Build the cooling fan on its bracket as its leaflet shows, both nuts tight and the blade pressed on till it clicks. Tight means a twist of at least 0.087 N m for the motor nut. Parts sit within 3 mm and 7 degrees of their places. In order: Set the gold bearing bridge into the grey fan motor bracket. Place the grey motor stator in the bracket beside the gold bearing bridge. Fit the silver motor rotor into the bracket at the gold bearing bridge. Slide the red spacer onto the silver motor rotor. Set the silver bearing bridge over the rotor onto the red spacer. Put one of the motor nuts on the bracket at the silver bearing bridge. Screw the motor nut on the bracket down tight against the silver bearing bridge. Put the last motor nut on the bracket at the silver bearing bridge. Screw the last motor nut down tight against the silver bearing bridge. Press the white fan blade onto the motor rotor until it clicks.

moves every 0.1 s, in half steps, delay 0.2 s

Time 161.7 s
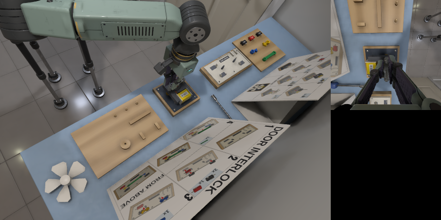C564 R525638339500600499434500575012e435584338

R501500502500388500500
R500500500500388500500
R500500503500386500500
R500500503500388500500
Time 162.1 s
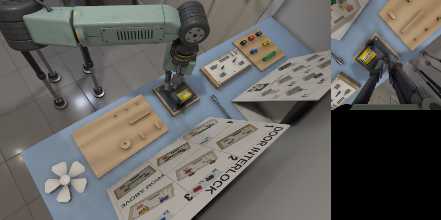C564 R525638339500600500400500505012e435588336

R498500501500388500500
R500500500500388500500
R500502500500390500500
R498500501500386500500
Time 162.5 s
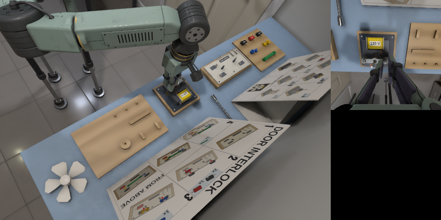C564 R524637340500600500428500430012e435591335

R498500501498388501500
R499500498498388501500
R500500500500390500500
R499502498501388502500
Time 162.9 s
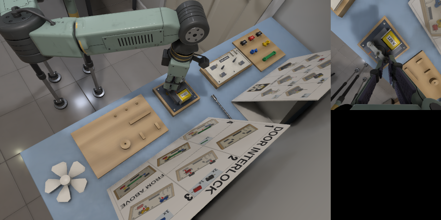C564 R524637340500600500500500400012e436594334

R499500498500390500500
R500500500500386500500
R499500498500386500500
R500500500500390500500e498494501
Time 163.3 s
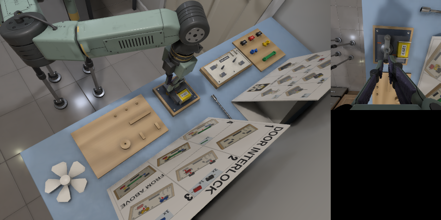C564 R524638339500600500572500430012e436597334

R500500500500390500500
R501498502500388500500
R503500500500390500500
R503502500500392500500
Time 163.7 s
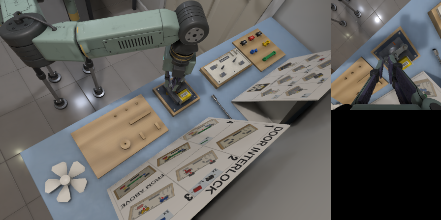C564 R524637339500600500600500505012e436597334

R503502500498396501500e501488504
R503508500498434501500
R501514502500472500500
R500514500
